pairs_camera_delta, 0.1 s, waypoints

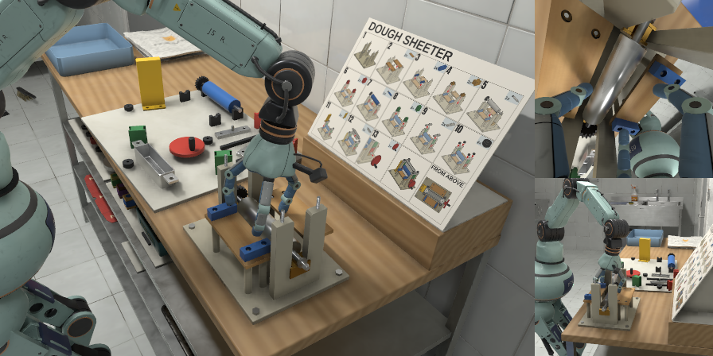R -18 59 869, -22 85 47, -83 10 -55, 95, tips 0 -57 147, 47 27 147, -48 28 147. Base. Camera 660, 2 -83 -56

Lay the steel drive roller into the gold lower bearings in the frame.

position x=+1 y=-9 z=-5 grip=-1 thumb thumb_x=+0 thumb_y=+1 thumb_z=+0 index index_x=+0 index_y=+0 index_z=+0 middle middle_x=+0 middle_y=+0 middle_z=+0 | base forward=+0 left=+0 turn_left=+0.0
